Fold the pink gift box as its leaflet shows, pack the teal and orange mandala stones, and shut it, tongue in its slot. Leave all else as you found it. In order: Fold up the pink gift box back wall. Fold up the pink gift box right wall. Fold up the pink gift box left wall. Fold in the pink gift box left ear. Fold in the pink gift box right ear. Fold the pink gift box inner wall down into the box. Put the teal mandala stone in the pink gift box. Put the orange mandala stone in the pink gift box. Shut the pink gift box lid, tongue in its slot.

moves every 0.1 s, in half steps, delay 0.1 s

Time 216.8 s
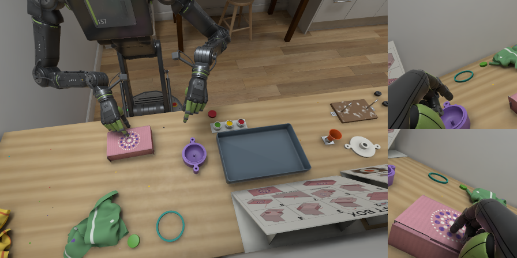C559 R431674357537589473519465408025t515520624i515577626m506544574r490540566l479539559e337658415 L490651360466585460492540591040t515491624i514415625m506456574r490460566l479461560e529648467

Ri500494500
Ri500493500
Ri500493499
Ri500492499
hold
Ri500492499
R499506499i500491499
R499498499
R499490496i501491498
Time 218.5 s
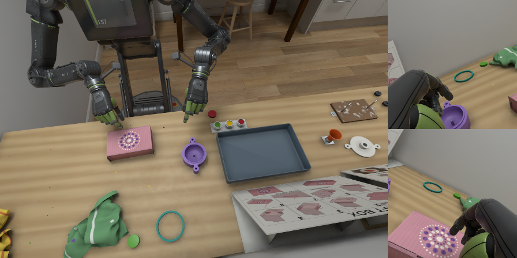C559 R428660358537589472519464409023t515520624i515573625m506544574r490540566l479539559e335654411 L490651359466585460492540592040t515491624i514415625m506456574r490460566l479461560e529648467

R445438508494500500500e454468492
R438438507496500498500e442460494
R439442505
R462464503497500500500
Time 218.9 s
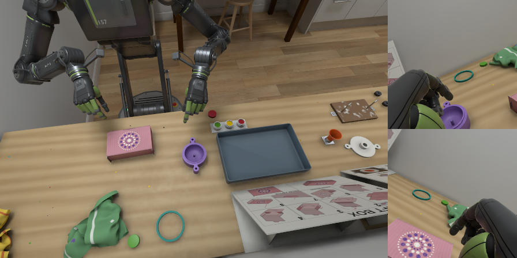C559 R416647359538587469518460410023t515520624i515573625m506544574r490540566l479539559e326648409 L490651359466585460492539592040t515491624i514415625m506456574r490460566l479461560e529648467

R486486502
hold
hold
hold
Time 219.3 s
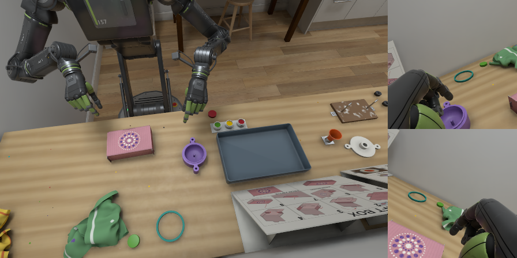C559 R413644359538587468518459410023t515520624i515573625m506544574r490540566l479539559e321645409 L490651359466585460492540592040t515491624i514415625m506456574r490460566l479461560e529648467

hold
hold
hold
hold
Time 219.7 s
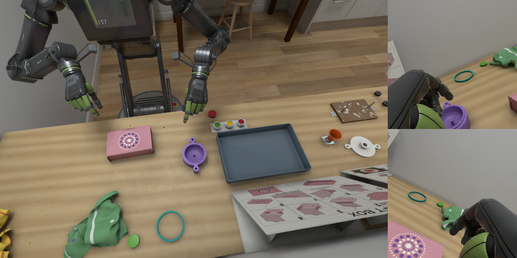C559 R413644359537587468518459410023t515520624i515573625m506544574r490540566l479539559e321645409 L490651359466585460492540592040t515491624i514415625m506456574r490460566l479461560e529648467

hold
hold
hold
hold
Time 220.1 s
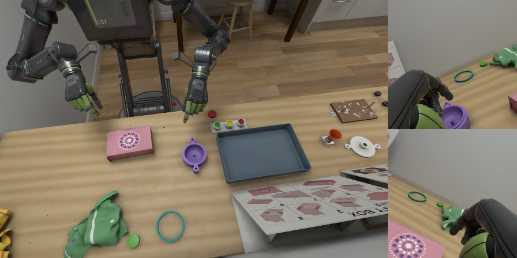C559 R413644359537587468518459410023t515520624i515573625m506544574r490540566l479539559e321645409 L490651359466585460492540592040t515491624i514415625m506456574r490460566l479461560e529648467

done
